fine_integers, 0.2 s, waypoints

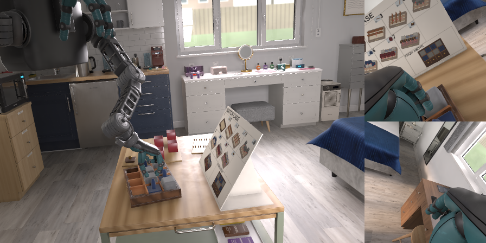R 598 -448 606, 0 0 -100, 100 0 0, 96, tips 15 -12 123, 21 106 124, 4 106 125, -13 107 122. L 474 -67 106, 1 0 -100, -76 -65 -1, 22, tips 15 -28 125, 24 -65 126, 7 -65 125, -10 -40 66. Base. Camera 1032 -936 590, -42 87 -28, 91 41 -7
59784,-44772,60647,-22174,-22217,-11,9600,1497,-1203,12307,2111,10564,12424,396,10632,12533,-1253,10668,12163,47372,-6735,10578,-28499,13032,-173,2194,1513,-2831,12471,2357,-6515,12568,675,-6535,12544,-960,-4003,6591,0,0,0

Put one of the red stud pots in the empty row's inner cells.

59788,-44778,60645,-22176,-22216,-8,9600,1492,-1200,12307,2112,10562,12425,393,10631,12533,-1256,10666,12164,47018,-6106,11478,-28443,13156,-174,1760,1513,-3231,12471,2357,-6115,12568,675,-6135,12545,-958,-4003,6601,-14,-11,2
